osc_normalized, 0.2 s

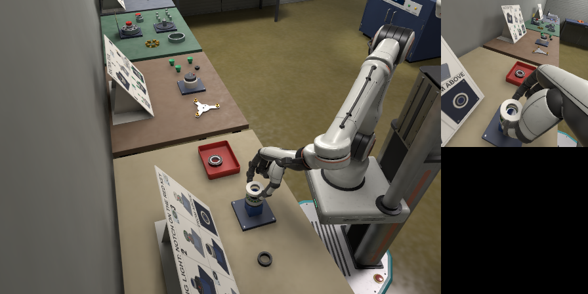R 439 199 136, 40 16 -90, 37 -93 0, 32, tips 22 30 176, 22 103 178, 9 64 90, -15 61 80, -31 60 72. Base. Camera 553 853 904, 0 -74 -67, -100 2 -2

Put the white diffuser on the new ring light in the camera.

[-0.001, 0.002, -0.043, 0.000, 0.000, 0.000, 0.75, 0.000, 0.000, 0.000, 0.000, 0.000, 0.000, 0.000, 0.000, 0.000, 0.000, 0.000, 0.000, 0.000, 0.000, 0.000, 0.000, 0.000, 0.000]
